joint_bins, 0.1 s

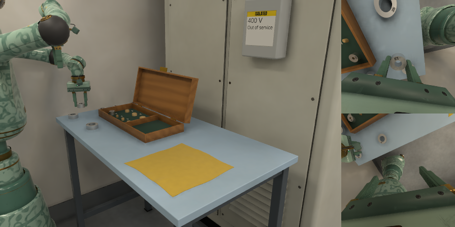R joints 112 45 -75 131 -108 127 -135, 308 -163 340, 0 0 -100, 0 -100 0, 110. L joints 80 23 -89 104 -139 106 -61, 413 59 93, 0 0 -100, -95 31 0, 40. Torso joints 370. Base. Camera 192 -1424 489, 43 85 -30, 89 -46 -1

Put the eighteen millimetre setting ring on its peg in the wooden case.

128 129 128 128 128 128 127 255 128 127 128 127 128 128 128 70 128 130 126 128
